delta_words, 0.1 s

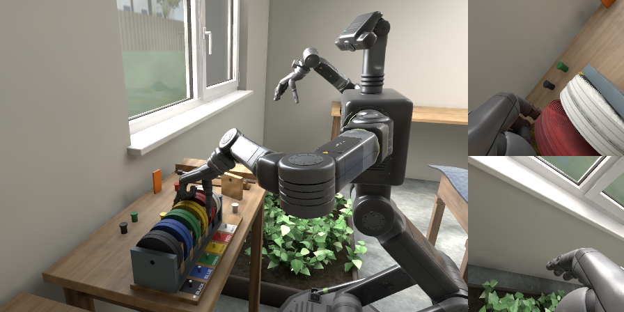R 254 229 1492, 0 100 0, -75 0 66, 96, tips 15 -12 123, 21 106 124, 4 106 125, -13 107 122, -28 104 102. L -114 424 772, -15 96 -23, 95 8 -30, 60, tips 15 4 125, 15 -96 126, 7 -45 63, -11 -43 57, -20 -38 54. Base. Camera 534, 0 33 94, 100 -1 0

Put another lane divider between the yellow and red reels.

R right 0 tipaway 0 L down 1 close 15t501479502i501520502m500500501r500500499l499500500 B500500500
